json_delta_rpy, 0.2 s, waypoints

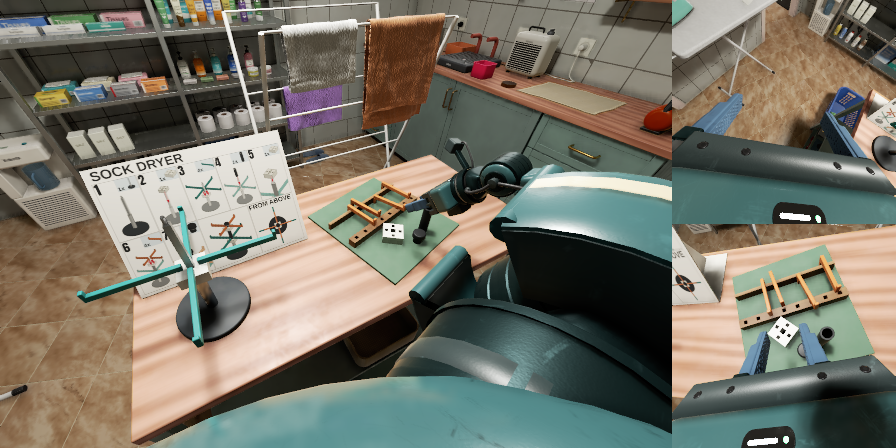R 318 -540 148, 68 -6 -73, -9 -100 0, 42. L 375 445 327, 76 14 -63, 18 -98 0, 110. Base. Head -43 44. Camera 89 -57 554, 53 -50 -69, -69 -73 0

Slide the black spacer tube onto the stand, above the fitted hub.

{"right": {"position": {"x": -22.8, "y": -42.6, "z": -16.5}, "rotation": {"roll": -0.4, "pitch": -0.2, "yaw": 0.3}}, "left": {"position": {"x": 0.1, "y": -0.1, "z": -0.1}}, "base": {"forward": -0.3, "left": -0.2, "turn_left": 0.0}}
